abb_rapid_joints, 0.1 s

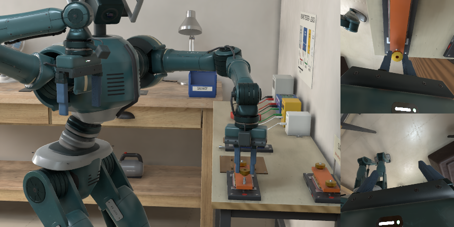R joints 35 115 -8 124 -57 101 -153, 262 -392 1096, 0 0 -100, 0 -100 0, 110. L joints 95 4 -104 65 -80 80 166, 526 -13 882, 0 0 -100, 96 27 0, 29. Torso joints 347. Base. Camera 1087 -1418 1362, -48 85 -21, 87 50 1
T_ROB_R: MoveAbsJ [34.5,115.0,-8.5,123.7,-56.7,100.5,-152.7], vmax, fine, tool0;
T_ROB_R: g_MoveTo 110.0;
T_ROB_L: MoveAbsJ [94.6,4.1,-104.1,65.4,-80.3,79.5,165.7], vmax, fine, tool0;
T_ROB_L: g_MoveTo 29.1;
Set_torso [346.7];
Set_base [0.0,0.0,0.0];

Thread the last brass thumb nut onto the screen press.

T_ROB_L: MoveAbsJ [94.4,4.0,-104.2,65.3,-80.4,79.4,165.6], vmax, fine, tool0;
T_ROB_L: g_MoveTo 20.6;
Set_base [0.0,0.1,0.0];
